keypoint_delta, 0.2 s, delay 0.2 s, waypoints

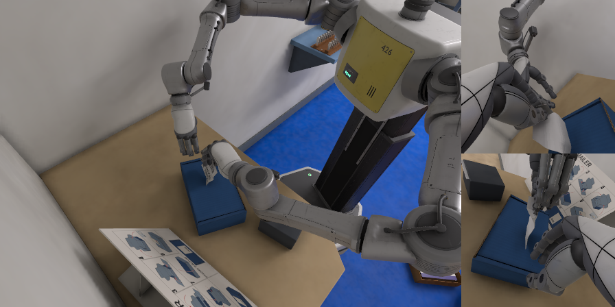R -97 670 585, 7 100 2, 13 1 -99, 24, tips 15 31 134, 25 70 135, 7 71 135, -11 71 132. L -29 630 495, -42 83 37, 42 53 -74, 0, tips 18 -48 134, 18 -59 136, 6 -48 133, -11 -50 130. Base. Camera 814, 3 77 64, 100 -4 0

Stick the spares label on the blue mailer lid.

R501500501498499505500500496t500500500i500500500m500500500r500500500 L521510525461490452463494456t500485494i504518493m500497502r500499501 B500500500
